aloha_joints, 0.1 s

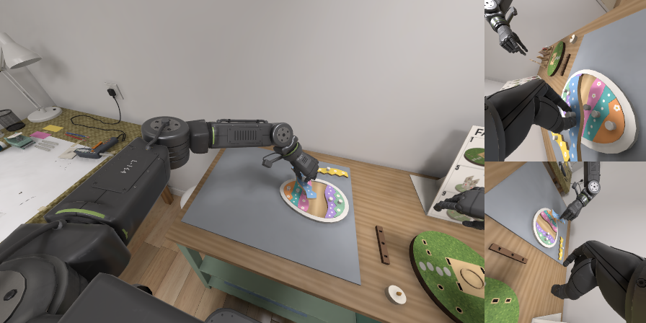R joints 123 90 -123 115 103 -45 -55, 480 -350 189, 42 -14 -90, 40 92 5, 25, tips 13 13 104, 13 65 105, 5 37 62, -8 34 55, -18 33 50. L joints 83 20 -97 73 119 -45 -79, 571 -39 86, 30 -16 -94, 33 94 -5, 5, tips 12 -24 105, 14 -45 106, 5 -37 60, -8 -34 54, -18 -33 49. Torso joints 690. Base. Camera 130 26 563, 66 24 -71, 34 -94 0
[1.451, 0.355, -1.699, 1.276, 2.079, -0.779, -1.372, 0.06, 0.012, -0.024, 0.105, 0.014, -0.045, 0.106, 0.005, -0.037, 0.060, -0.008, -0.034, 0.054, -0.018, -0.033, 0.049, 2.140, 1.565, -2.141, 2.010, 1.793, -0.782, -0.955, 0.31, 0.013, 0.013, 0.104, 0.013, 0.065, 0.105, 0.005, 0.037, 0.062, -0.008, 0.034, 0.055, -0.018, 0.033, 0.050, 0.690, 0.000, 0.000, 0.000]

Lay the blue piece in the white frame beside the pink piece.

[1.368, 0.231, -1.601, 1.082, 2.156, -0.971, -1.751, 0.00, 0.013, -0.028, 0.104, 0.015, -0.043, 0.105, 0.005, -0.037, 0.060, -0.008, -0.034, 0.054, -0.018, -0.033, 0.049, 2.140, 1.566, -2.141, 2.010, 1.793, -0.782, -0.956, 0.31, 0.013, 0.013, 0.104, 0.013, 0.065, 0.105, 0.005, 0.037, 0.062, -0.008, 0.034, 0.055, -0.018, 0.033, 0.050, 0.690, 0.000, 0.000, 0.000]
